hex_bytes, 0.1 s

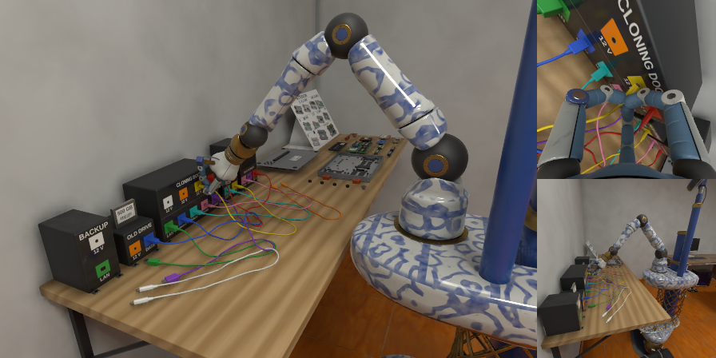R -206 383 1008, -63 70 33, 6 -38 92, 3, tips 0 -10 133, 4 3 129, -11 9 132. Base. Camera 494, -1 34 94, 100 4 0

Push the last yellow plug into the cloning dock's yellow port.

81680980E7F082E81DFFF800800800800800800800800800800800800
